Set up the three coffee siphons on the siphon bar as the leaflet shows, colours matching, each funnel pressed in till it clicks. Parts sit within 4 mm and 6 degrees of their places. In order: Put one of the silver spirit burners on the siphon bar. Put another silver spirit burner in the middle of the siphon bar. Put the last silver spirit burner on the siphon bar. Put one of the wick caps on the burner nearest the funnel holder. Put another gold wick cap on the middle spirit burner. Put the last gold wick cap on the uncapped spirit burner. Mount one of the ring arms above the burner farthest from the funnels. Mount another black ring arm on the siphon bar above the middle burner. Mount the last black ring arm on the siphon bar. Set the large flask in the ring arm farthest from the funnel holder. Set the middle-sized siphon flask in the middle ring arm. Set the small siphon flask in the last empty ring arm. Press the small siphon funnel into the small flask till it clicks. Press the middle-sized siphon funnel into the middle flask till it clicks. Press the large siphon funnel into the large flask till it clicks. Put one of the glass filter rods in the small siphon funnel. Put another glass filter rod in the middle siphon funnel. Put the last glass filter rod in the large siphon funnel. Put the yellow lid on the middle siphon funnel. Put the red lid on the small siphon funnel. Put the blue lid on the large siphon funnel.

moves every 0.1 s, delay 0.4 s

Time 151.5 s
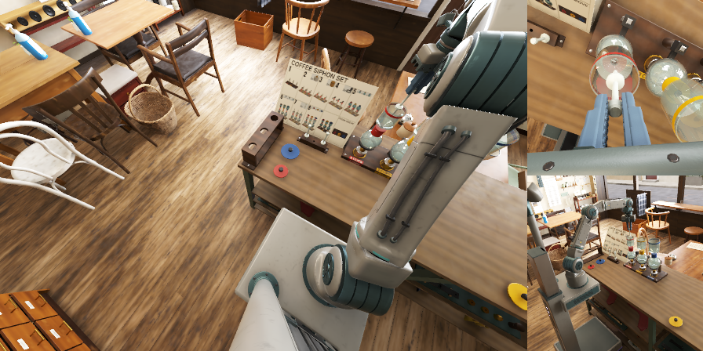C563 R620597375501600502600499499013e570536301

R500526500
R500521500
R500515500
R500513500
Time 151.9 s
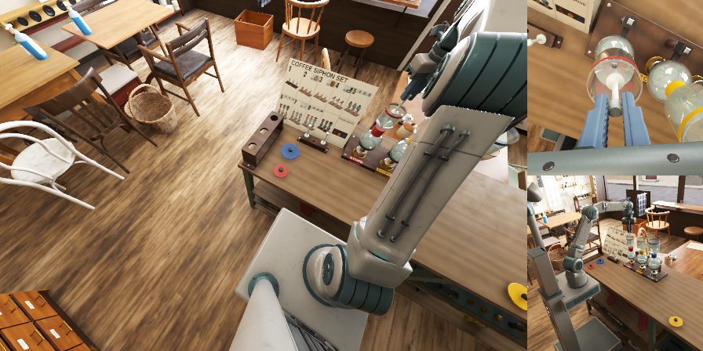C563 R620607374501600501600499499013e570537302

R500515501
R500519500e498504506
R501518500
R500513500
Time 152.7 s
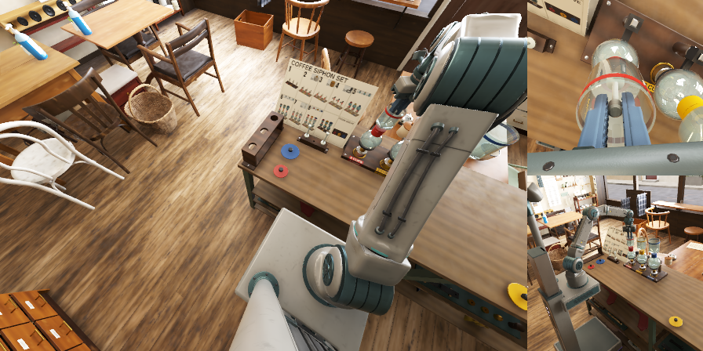C563 R620621375501600501600499499013e570539304

hold
hold
hold
R501495500
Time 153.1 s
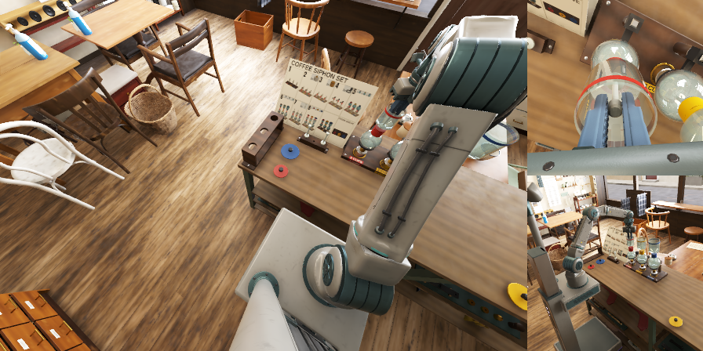C563 R620621375501600501600499498013e570539305

R501487500
R500476500
R498467500
R493465502
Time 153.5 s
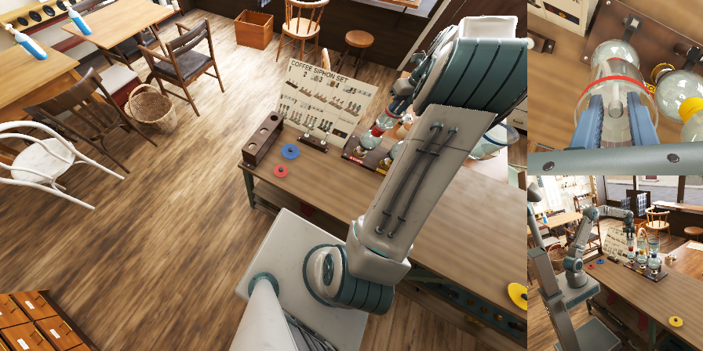C563 R620622375501600501600499498023e570539305

R484469505
R474483510500500500508
R464500514
R458517515
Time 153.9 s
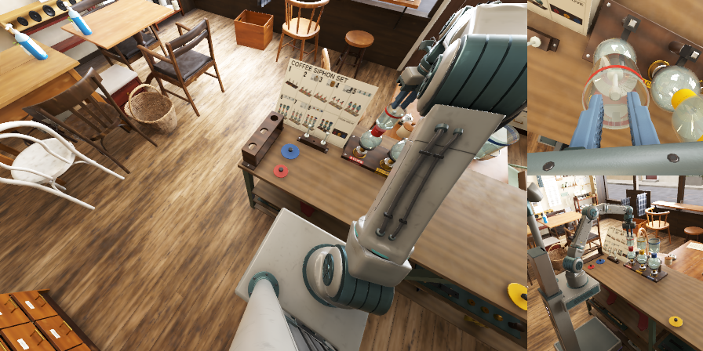C563 R619611375501600502600499498023e570538303

R457527516
R458533515
R460535515499500501500
R460535515e482511514
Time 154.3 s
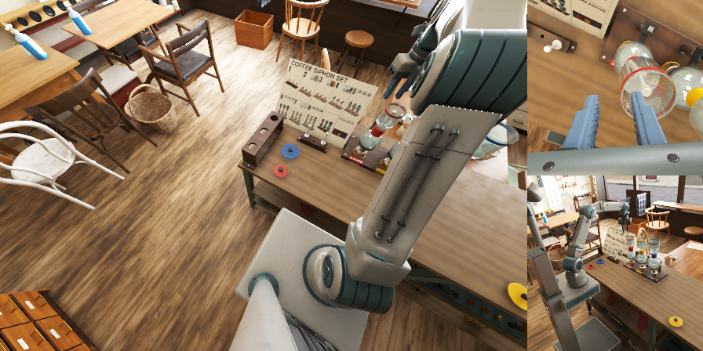C563 R605608380501600502600499498031e563536302

R460535515
R460534515
R461535514
R461535514
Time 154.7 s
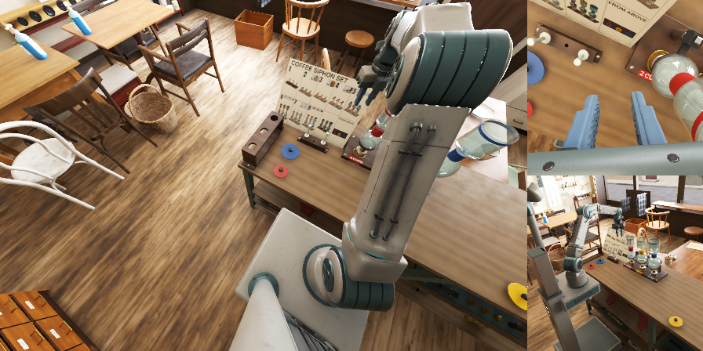C563 R588622386501600500600499498031e556539307

R460535515
R462535514
R467535512
R475530509
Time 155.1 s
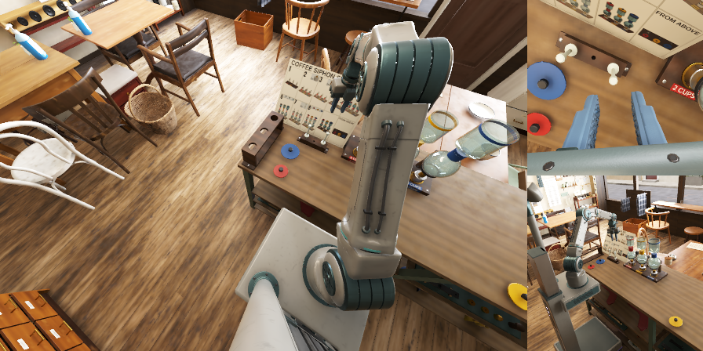C563 R572636392501600500600499498031e550545314

R485524506500500501500
R494515503
R498507501
R499501500
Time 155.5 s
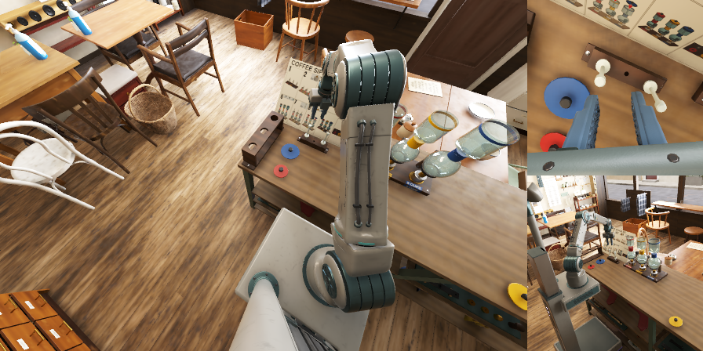C563 R559649397501600500600499498031e545551319

hold
hold
R501510499
R500520498
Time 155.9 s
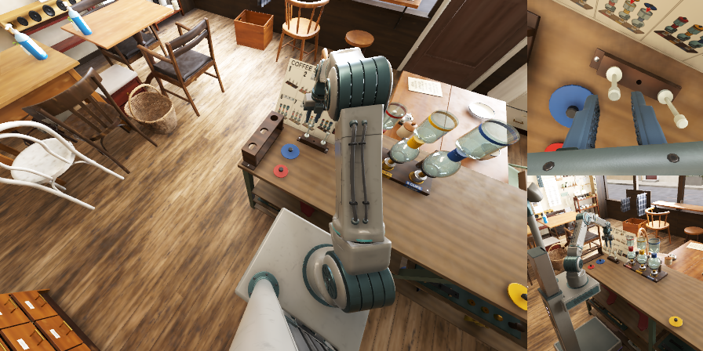C563 R556655398500600500600500498031e543555322

R500524498
R500520499
R500511499
hold
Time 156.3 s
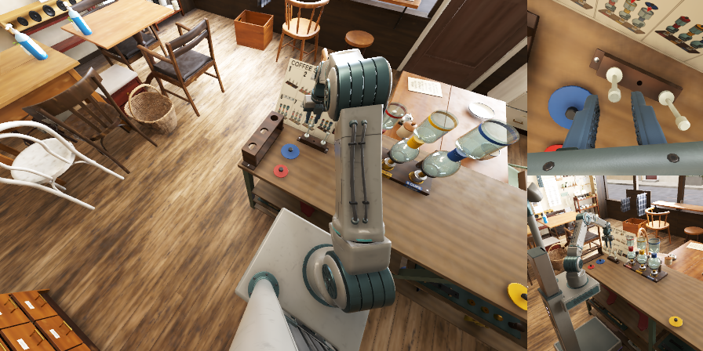C563 R556659398500600500600500498031e543556323

R500500500
R500500500500500500469
hold
hold
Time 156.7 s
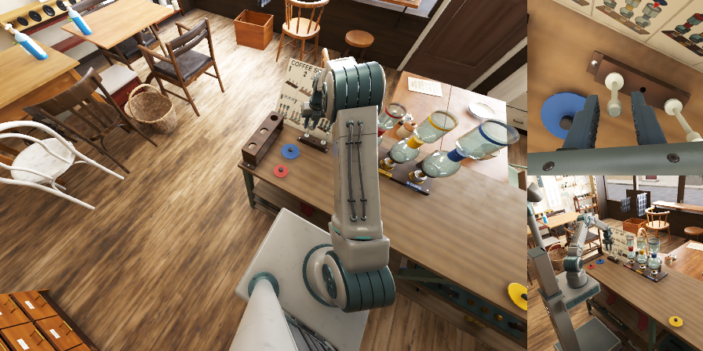C563 R556664398500600500600500498031e543559324

hold
hold
hold
R500490499
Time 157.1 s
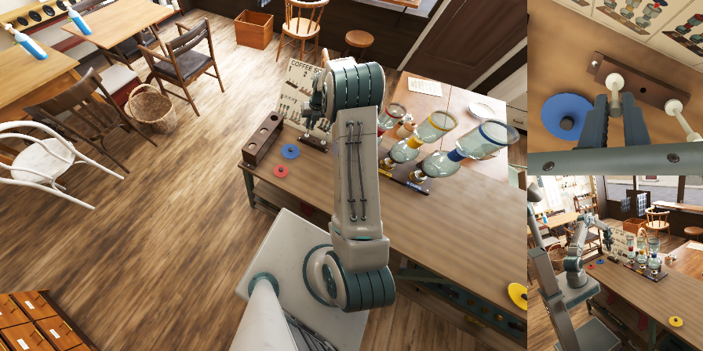C563 R556664398500600500600500498013e543559324

R500479499e496491493
R501465499
R501456500
R502448499
R503444498
R506442497
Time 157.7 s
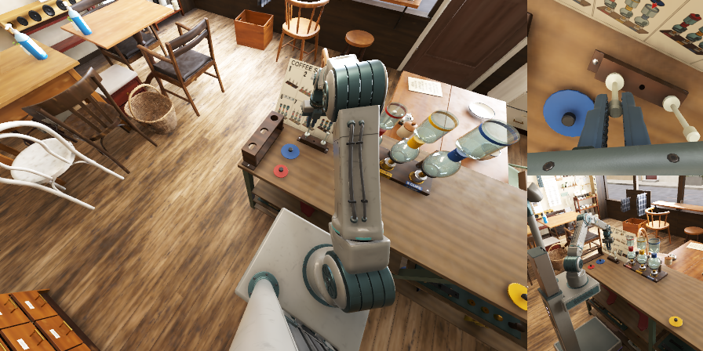C563 R556660398500600500600500498013e543557323

R509443496
R513444494
R516445493
R521446491
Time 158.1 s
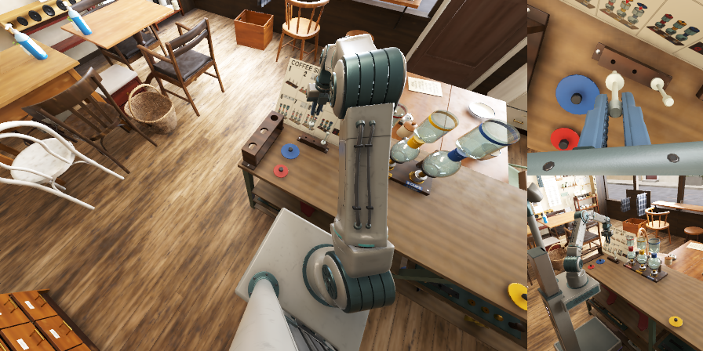C563 R556639397500600500600500498013e543548316

R525449489
R531454486
R536459483
R542466481500500499500e512490489
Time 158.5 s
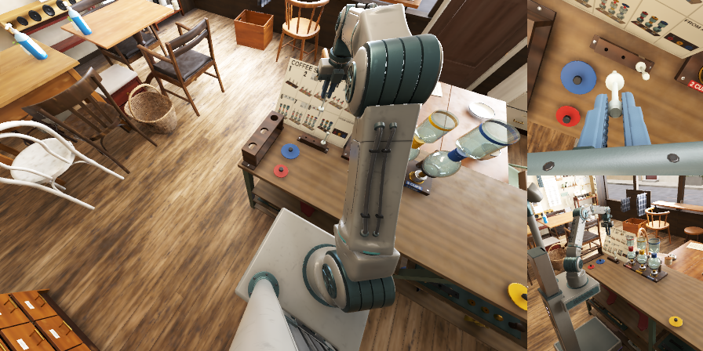C563 R562616395500600500600500498013e546541310

R546472480
R548480479
R552485478
R553488477
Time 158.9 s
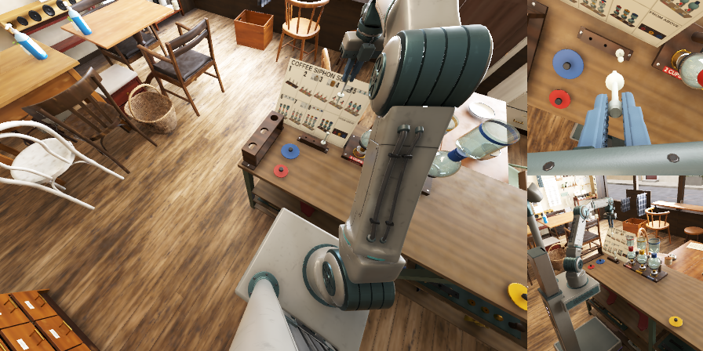C563 R574596390500600500600500498013e552536304

R552488477
R552488477
R552488477
R552489477501501499500
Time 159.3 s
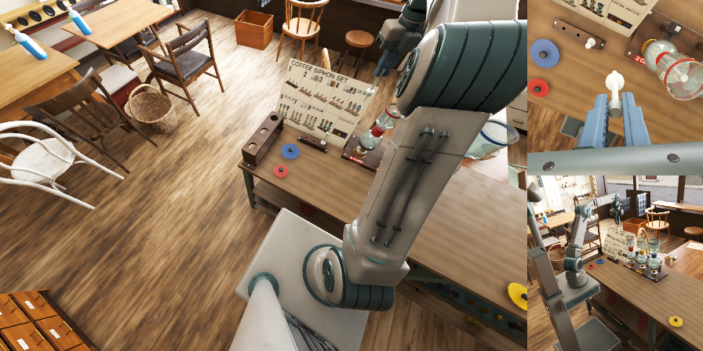C563 R597586380500600501600500499013e561533299

R552489477
R552488477
R551489478
R545493480
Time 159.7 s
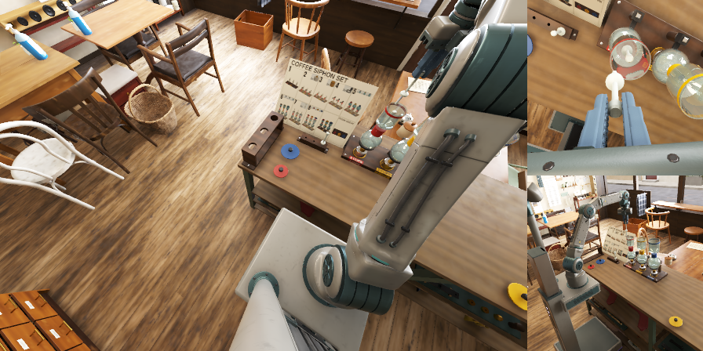C563 R616582371500600501600500499013e568533297

R537497483
R524505490
R512514495
R504524498e494498501
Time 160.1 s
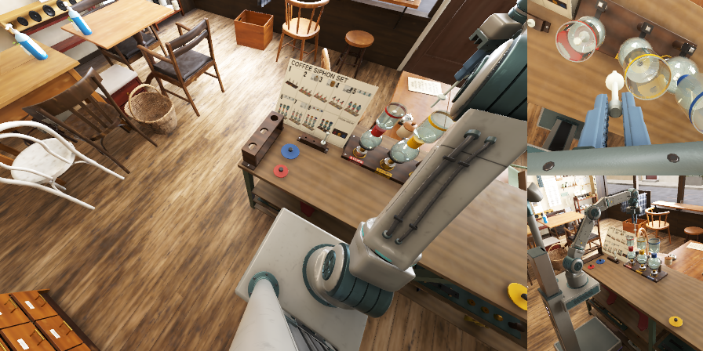C563 R637577362501600502600499498013e579536297

R501529499
R500529500
R500523500
R500513500
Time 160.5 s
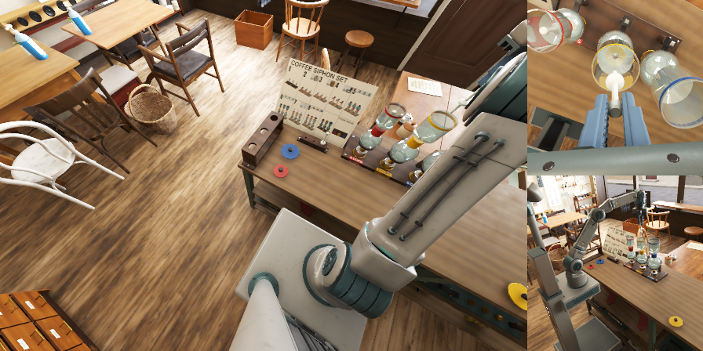C563 R648579357501600502600499498013e586539296

hold
hold
hold
R500509500
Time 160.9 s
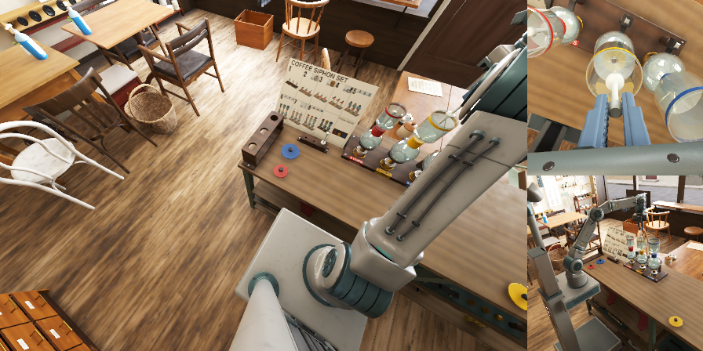C563 R649590357501600502600499498013e583538297

R500519500
R500527500
R500530500
R500529500
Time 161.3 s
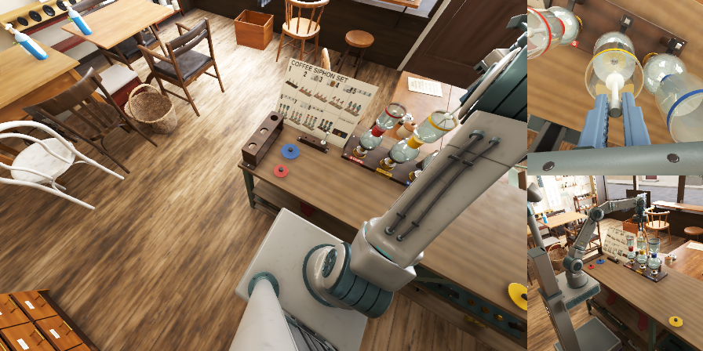C563 R649592357501600502600499498013e583538297

R500525500
R501519500
R501515500
R501516500
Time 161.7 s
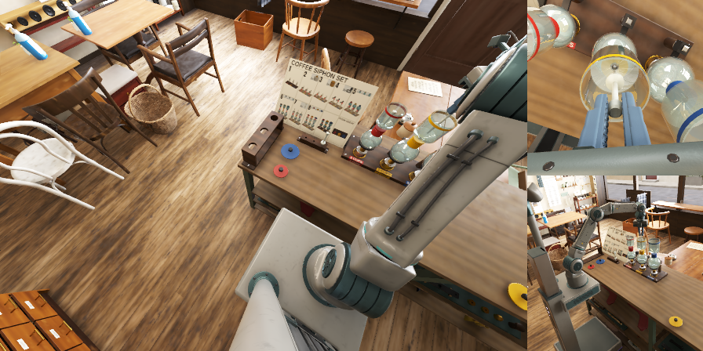C563 R649603357501600502600499498013e583538297

R500518500
R500518500
R500515500500499500500
R500509500
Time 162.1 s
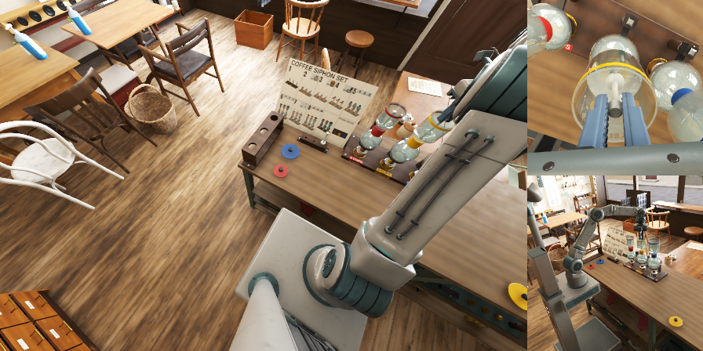C563 R649612357501600502600499498013e583539299

hold
hold
R500502501500500500510
hold
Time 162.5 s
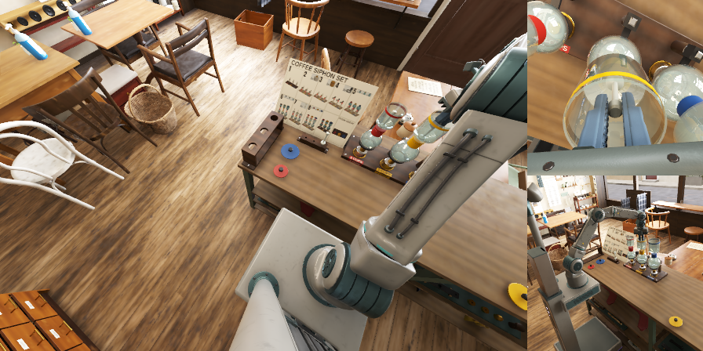C563 R649618357501600502600499498013e584540299

hold
hold
R500494499
R500485500
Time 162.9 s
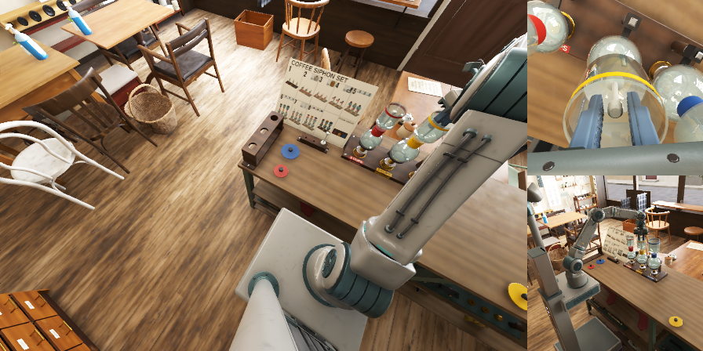C563 R649618357501600502600499498023e584540300

R500474500
R499465499
R492464497500501500500
R481470495
